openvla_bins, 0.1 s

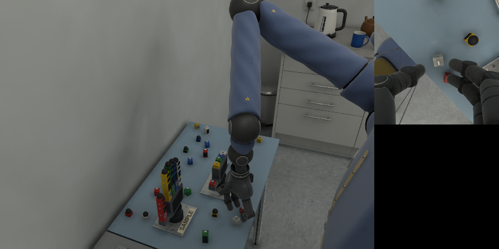R 180 301 1109, 7 81 58, -42 -50 76, 40, tips 0 -32 177, 15 31 178, -15 31 178. Base. Camera 941, -4 -83 -55

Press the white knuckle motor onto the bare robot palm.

128 128 128 128 128 128 67 128 128 128 128 128 128 128 128 128 128 128 128
